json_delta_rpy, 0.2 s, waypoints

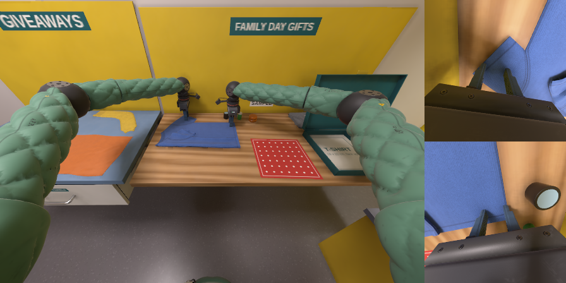R 899 -118 14, 0 0 -100, 100 0 0, 35. L 971 170 14, 0 0 -100, -100 0 0, 40. Base. Head 0 40. Camera 149 0 505, 76 0 -65, 0 -100 0

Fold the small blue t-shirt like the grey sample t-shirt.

{"right": {"position": {"x": -1.9, "y": 0.0, "z": -3.7}, "rotation": {"roll": 0.0, "pitch": 0.1, "yaw": 0.0}, "grip": 0.23}, "left": {"position": {"x": -2.8, "y": 0.0, "z": -3.8}, "rotation": {"roll": 0.0, "pitch": 0.2, "yaw": 0.0}, "grip": 0.27}, "base": {"forward": 0.0, "left": 0.2, "turn_left": 0.0}}
